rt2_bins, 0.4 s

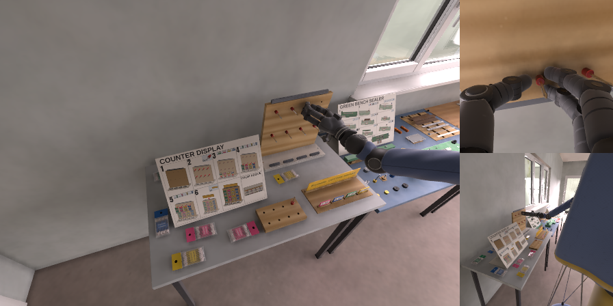R 920 -445 1077, 94 34 4, -34 92 18, 16, tips 0 -18 174, 15 21 178, -15 20 178. Base. Camera 135 -15 1596, 71 -5 -70, -8 -100 -1

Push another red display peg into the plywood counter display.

0 121 126 127 128 128 128 205 128 125 128 128 128 128 128 128 128 128 128 128
